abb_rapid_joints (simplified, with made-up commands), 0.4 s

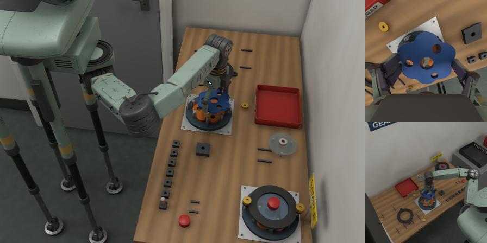R joints 56 108 -78 118 -69 92 -90, 634 43 106, 0 -1 -100, -45 -89 1, 110. Torso joints 593. Base. Camera 666 -957 1140, -10 65 -76, 99 15 0
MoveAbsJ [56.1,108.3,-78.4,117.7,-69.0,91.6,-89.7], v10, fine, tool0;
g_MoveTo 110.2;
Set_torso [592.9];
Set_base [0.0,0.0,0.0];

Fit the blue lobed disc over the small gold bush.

MoveAbsJ [53.0,107.4,-82.0,122.0,-71.2,87.3,-79.9], v150, fine, tool0;
g_MoveTo 99.0;
Set_base [-0.1,-0.2,0.0];
